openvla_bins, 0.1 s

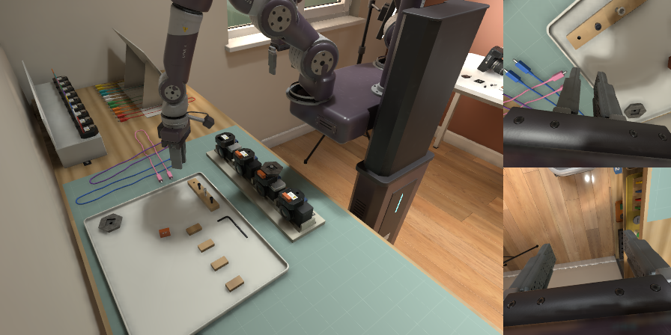R 118 -369 1175, 0 79 62, -82 35 -45, 94. L -207 -17 908, -6 80 59, -16 58 -80, 22. Base. Camera 657, 0 -79 -62

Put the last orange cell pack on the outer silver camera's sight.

128 128 128 128 128 128 255 126 144 114 129 118 117 59 128 128 128
